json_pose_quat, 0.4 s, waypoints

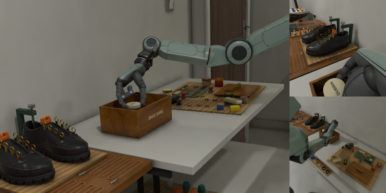R 748 418 118, -38 42 -83, 78 62 -4, 30, tips 19 22 149, 19 88 150, 8 54 75, -14 52 68. Base. Camera 85 1625 481, 44 -87 -24, -90 -44 -5
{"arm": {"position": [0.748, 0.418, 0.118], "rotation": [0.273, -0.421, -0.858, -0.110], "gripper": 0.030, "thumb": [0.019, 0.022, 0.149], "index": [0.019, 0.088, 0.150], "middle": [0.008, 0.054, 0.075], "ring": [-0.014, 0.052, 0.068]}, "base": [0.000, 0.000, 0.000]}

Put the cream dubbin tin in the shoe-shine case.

{"arm": {"position": [0.748, 0.419, 0.071], "rotation": [0.272, -0.422, -0.858, -0.111], "gripper": 0.015, "thumb": [0.020, 0.041, 0.146], "index": [0.022, 0.070, 0.146], "middle": [0.008, 0.053, 0.076]}}
